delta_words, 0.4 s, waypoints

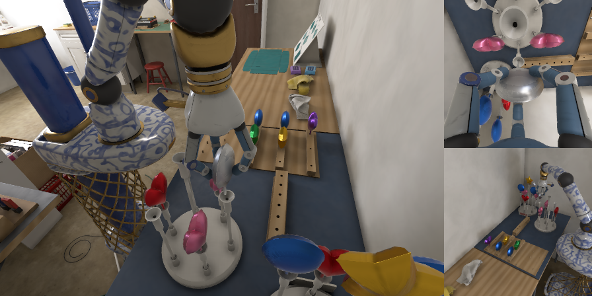R -22 275 282, 2 100 -1, 76 0 65, 40, tips 0 -26 146, 25 15 146, -25 14 147. Base. Camera 600, -4 64 77, 100 7 0

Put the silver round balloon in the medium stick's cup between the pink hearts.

R down 18 away 1 cw 1 close 2t500500501i498501500m502498499 B500500500
